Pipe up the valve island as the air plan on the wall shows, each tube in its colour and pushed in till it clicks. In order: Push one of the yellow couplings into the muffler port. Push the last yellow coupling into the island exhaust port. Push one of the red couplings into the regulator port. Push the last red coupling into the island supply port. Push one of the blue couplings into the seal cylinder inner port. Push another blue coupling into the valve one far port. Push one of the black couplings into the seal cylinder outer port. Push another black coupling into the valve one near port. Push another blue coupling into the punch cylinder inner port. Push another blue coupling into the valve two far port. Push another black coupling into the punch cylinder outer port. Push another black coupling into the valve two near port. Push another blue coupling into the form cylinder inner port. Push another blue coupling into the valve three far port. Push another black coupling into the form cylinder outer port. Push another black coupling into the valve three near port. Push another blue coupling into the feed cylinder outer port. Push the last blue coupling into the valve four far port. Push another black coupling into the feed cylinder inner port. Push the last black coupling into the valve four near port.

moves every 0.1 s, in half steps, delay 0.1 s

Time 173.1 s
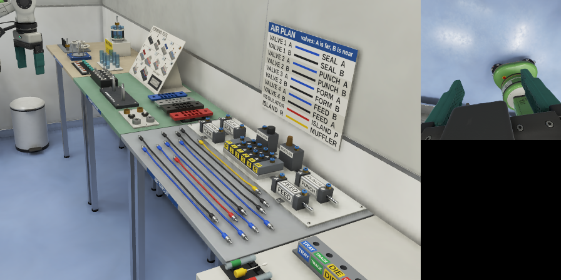C525 R350619626500600500579500439094e280596601

hold
R500496500
R500486500e500486500
R500470500e500470500
R500458498e500460500
R500450498e502454502
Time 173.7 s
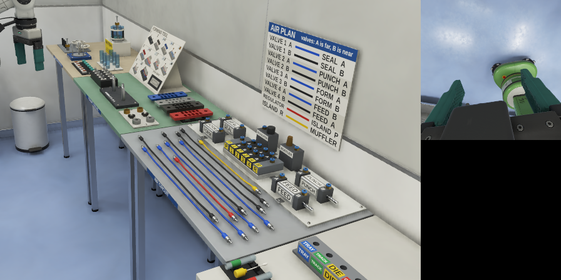C525 R350613626500600500579500439094e280590601

R500452500e502456502
R500456500e500458500
R500456500e500456500
R500460500e500460500
R500464500e500464500
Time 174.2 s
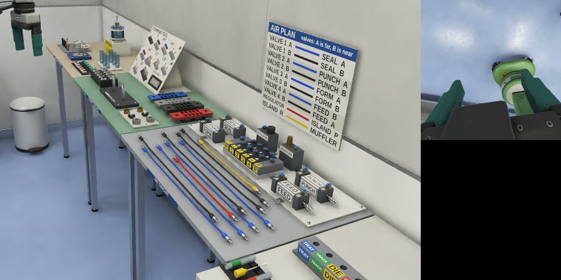C525 R350601626500600500579500439094e281579601

R500464500e500464500
R500464500e500464500
R500464500e500466500
R500464500e500464500
R500464500e500466500
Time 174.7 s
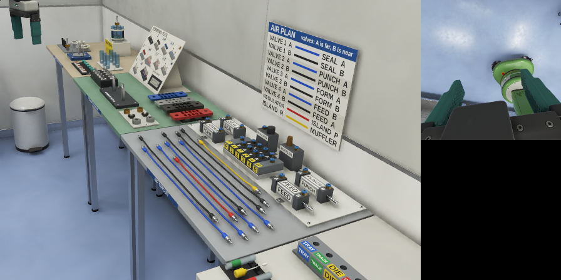C525 R350592626500600500579500439094e281569601

R500464500e500464500
R500470498e500468498
R500482498e500478498
Re500488498
hold
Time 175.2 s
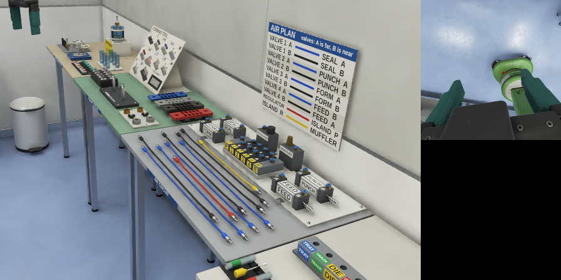C525 R350586626500600500579500439094e280563601

hold
hold
R500498500 B502498500
B507492500
B514483500
B520475500
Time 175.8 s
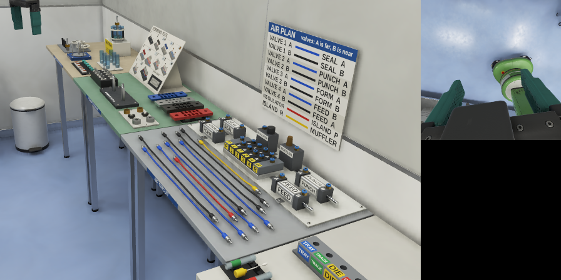C525 R353586626500600500579500439094e285563601

B526468500
B531463500
B534459500
B536457500
B536457500
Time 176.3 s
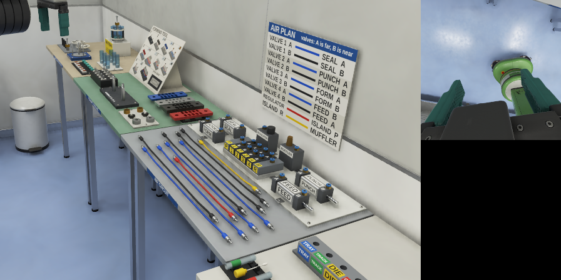C525 R379586627500600500579500439094e313562602

B535458500
B533461500
B528466500
B523472500
B517480500
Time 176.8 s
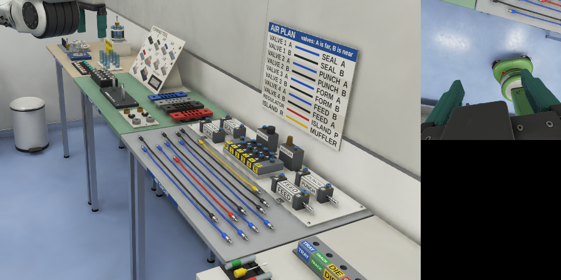C525 R407586628500600500579500439094e339562603

B509489500
hold
hold
hold
hold
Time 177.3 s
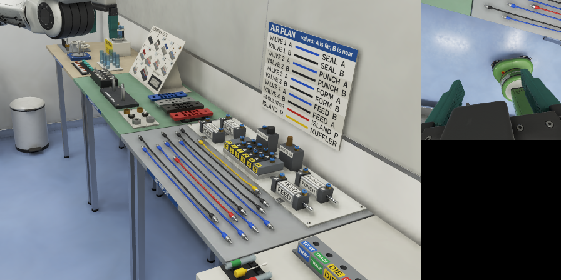C525 R412586629500600500579500439094e343562603

hold
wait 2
R502500500
R508502502502500498500
R514506507502502496500
R519508509504504494500e511522509
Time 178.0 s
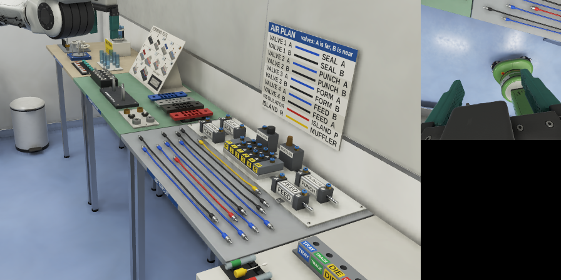C525 R414586629502600501579499438094e343563603

R525510512504504492500e515528511
R531512512507504490500e517532511
R537512516507504488500e517534511
R543514517509504487500e527540514
R549516519509504487500e527544514
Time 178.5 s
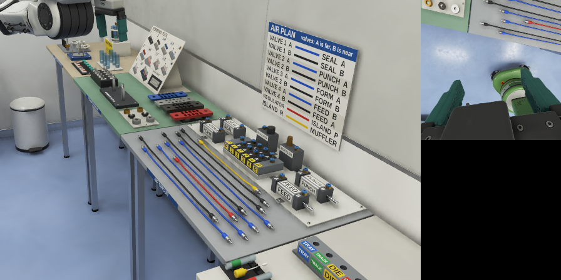C525 R423590633511599506576496435094e348572607

R555520517509504485500e535550514
R561520520509504483500e537558512
R567520518511506481500e543562511
R571520518511504481500e548564509
R577522517511504479500e552566505
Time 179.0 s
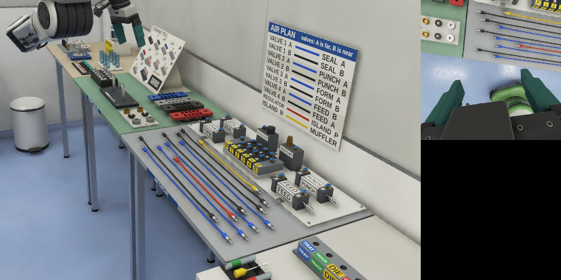C525 R439595638527595514572490432094e359587610

R579524515509502477500e556572499
R581524513509502477500e562574496
R583524511509500479500e567574492
R586526507507500476500e569574484
R586528503507498476500e570576476
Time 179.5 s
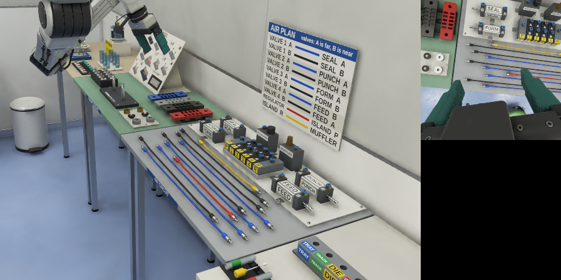C525 R461602641546586521568480429094e376606608

R584532501505496478500e572574468
R584536497505494480500e575574460
R581540491503494480500e573572450
R577544485503492482500e572570442
R573550482503492486500e570566434
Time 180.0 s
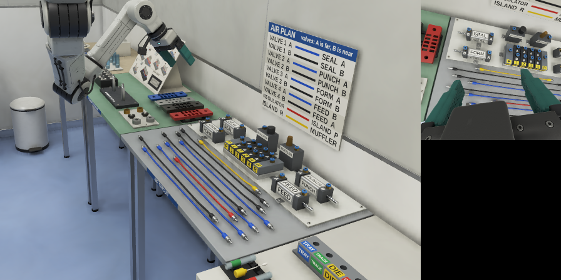C525 R483612640560576526567470432094e395625597

R568556476501492488500e567562424
R562564470499490490500e561558416
R558570461498490494500e556552409
R559570447504502504500e553540417
R562558436513522515500e547522445
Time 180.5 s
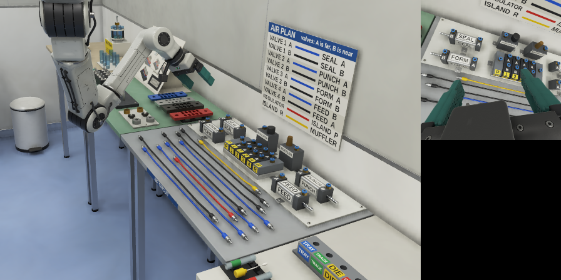C525 R500630631562572529569467436094e411640576

R564542430521538523500e544510473
R562532428523544525500e543504485
R559528425521546523500e541502484
R553528423521546523500e537502482
R547530421521546521500e533502480
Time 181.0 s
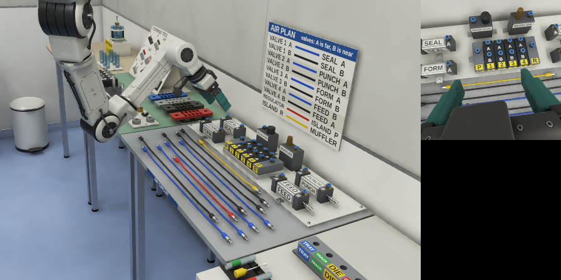C525 R516639612556580521542494410094e422641570

R543530420521546521500e531502478
R539528422521546521500e529502478
R535526420521544519500e528502476
R529526424519542517500e524502475
R520522437521538517500e522502473
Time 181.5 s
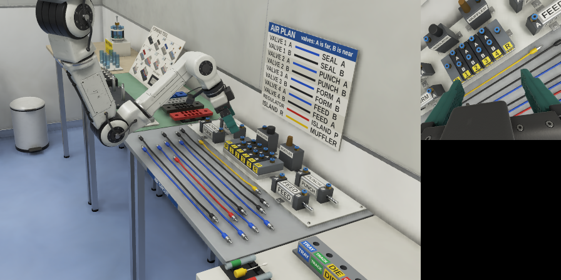C525 R526647591548587515501517401094e430642564

R508514464527528518500e518504473
R498504496531516516500e514504473
R489496517533508514500e510504475
R485492523533504514500e505504476
R481492523533502516500e505504476
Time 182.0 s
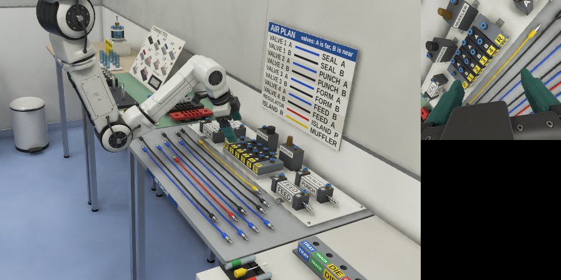C525 R525648589538587533482541411094e433643557

R479490523529500516500e503502478
R479488521527500516500e501502480
R477486521525500516500e501502482
R477488519521500515500e501502482
R477490515519500513500e499502484
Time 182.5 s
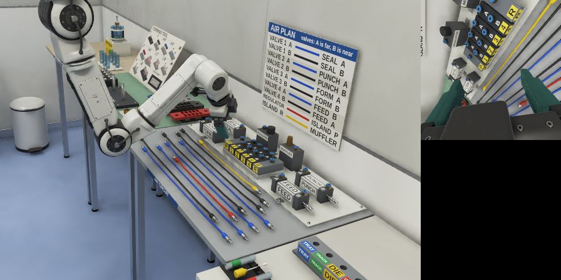C525 R520646594527582551475557422094e433643552

R479490513517498513500e499502488
R479490513513498511500e499502490
R483488509511498509500e501502490
R484492507510498509500e498502492
R488494505508500508500e498500494
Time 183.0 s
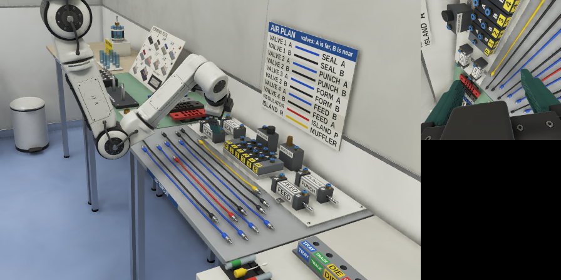C525 R514643598518576562469565430094e433644549

R490494505506500506500
hold
R498498502
hold
hold
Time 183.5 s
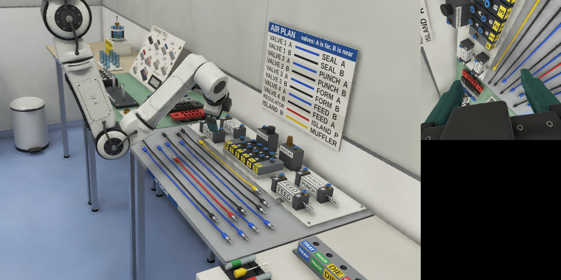C525 R513642599515575564467565432094e433644548

R500500500502500500500
hold
R498502502500500502460
R495512518500504508460
R490528539499508518460
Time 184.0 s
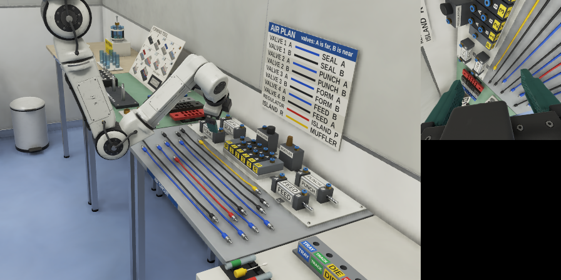C525 R512643600514575565465565433094e433644548

R484548563500514530500
R479560583502518540500
R476568593501520546460
R476572599499522548460
R476576601499522548460
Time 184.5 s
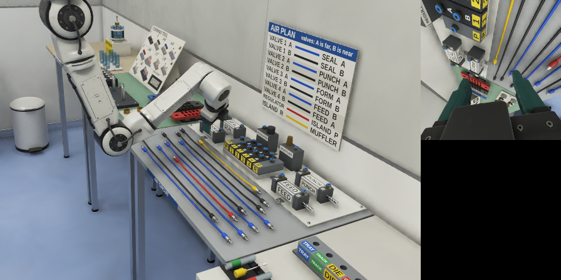C525 R507660622496577564434546441059e435642554

R476576597499522546461
R477568585497520542500
R480558571498516536500
R487546553498510528500
R492534536497508520500
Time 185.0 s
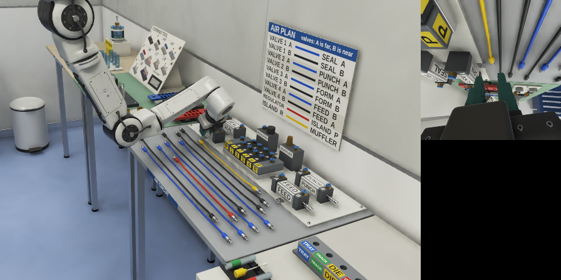C525 R502677643479574564414517452020e441639562

R495516518
R498504506500502502500
hold
hold
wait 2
R498504506500500500497
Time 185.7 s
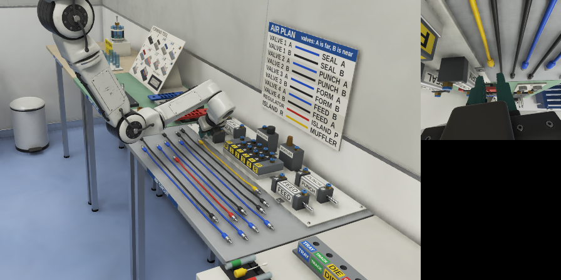C525 R501679645477574564412513454020e442638564

R493510516
R488516525
R486522531500498500500
R488526529
R490526525
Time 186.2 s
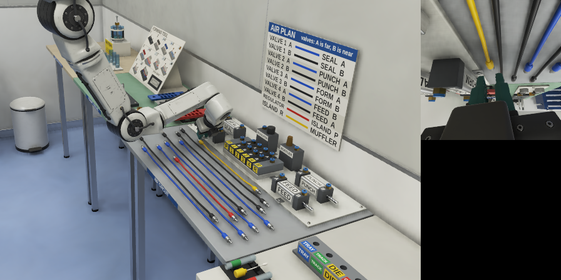C525 R498684651476574563413512453017e442637566

R493526516
R495524510
R498518504
R500512502
R500508500
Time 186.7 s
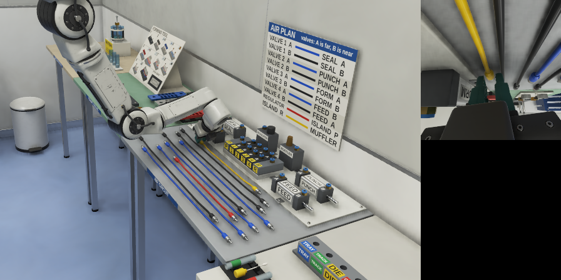C525 R497689654476573564413512453017e442636568

hold
R500506500500500500483
hold
hold
hold
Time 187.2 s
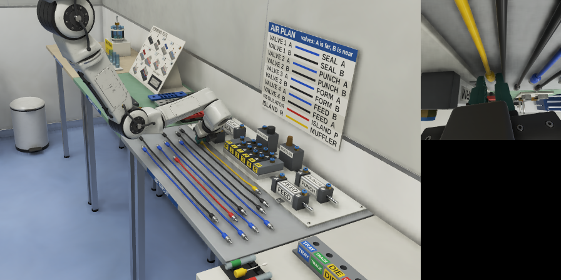C525 R498690654476573564413512453013e443636568

hold
hold
hold
hold
hold
